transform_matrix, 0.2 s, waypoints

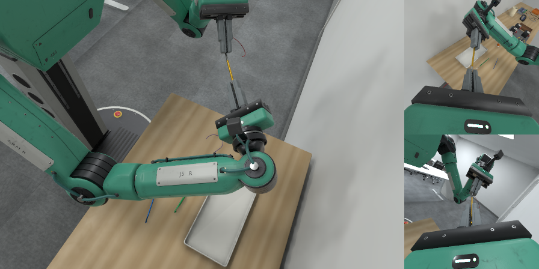R 584 20 311, -58 82 3, 63 42 66, 4. L 522 111 327, 45 -64 -62, -82 -58 0, 3. Camera 655 -363 754, -16 47 -87, 90 44 7
right matrix: -0.523 0.626 -0.578 0.584 -0.401 0.418 0.815 0.020 0.752 0.658 0.032 0.311; gripper: 0.004
left matrix: 0.358 -0.816 0.454 0.522 -0.503 -0.578 -0.642 0.111 0.787 0.001 -0.618 0.327; gripper: 0.003

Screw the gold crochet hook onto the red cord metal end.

right matrix: -0.173 0.795 -0.582 0.584 -0.152 0.562 0.813 0.020 0.973 0.229 0.024 0.311; gripper: 0.007
left matrix: 0.356 -0.816 0.456 0.522 -0.502 -0.579 -0.643 0.112 0.788 0.000 -0.616 0.328; gripper: 0.000
